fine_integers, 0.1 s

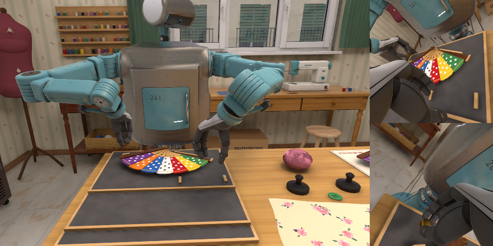R 329 -151 70, 0 0 -100, -97 25 0, 11, tips 15 33 124, 23 59 125, 6 59 125. L 539 140 105, 1 0 -100, 72 70 1, 42, tips 15 -18 124, 21 -75 125, 4 -75 125. Base. Camera 1112 49 385, -95 3 -30, 3 100 -1
32934,-15052,6997,-19212,24804,5,1080,1524,3282,12352,2347,5853,12534,627,5871,12455,53861,14039,10468,12209,28855,60,4178,1492,-1844,12431,2140,-7502,12543,361,-7542,12492,0,0,0

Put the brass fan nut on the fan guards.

32653,-13946,6997,-21200,23128,11,0,1642,4073,12155,2265,5472,12402,604,5506,12311,53882,14047,10447,12207,28860,58,4207,1505,-1854,12433,2136,-7509,12540,364,-7549,12489,2,-8,0
